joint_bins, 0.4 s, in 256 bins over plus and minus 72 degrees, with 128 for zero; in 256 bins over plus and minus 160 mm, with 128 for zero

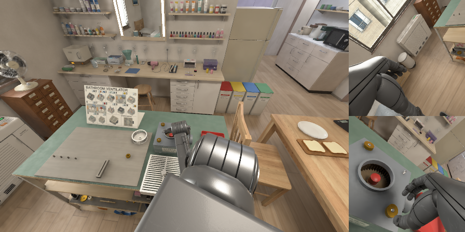R joints -1 -3 52 118 -17 -80 24, 283 -528 149, 0 0 -100, 20 -98 0, 39, tips 13 14 104, 20 65 106, 5 64 105, -8 34 55, -18 33 50. L joints -57 73 75 129 79 -75 23, 384 416 420, 0 0 -100, -100 0 0, 81, tips 13 10 103, 18 -89 104, 3 -90 105, -11 -90 102, -24 -88 86. Torso joints 880. Base. Head -62 42. Camera 90 -73 757, 34 -66 -67, -89 -46 0

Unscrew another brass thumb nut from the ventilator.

121 131 122 120 130 135 138 122 128 128 128 128 128 128 128 128 128 128 128 128 128 128 128 128 128 128 128 128 128 128 255 128 128 128 128 128 128 128 128 128 128 128 128 128 128 128 128 128 128 128 128 128
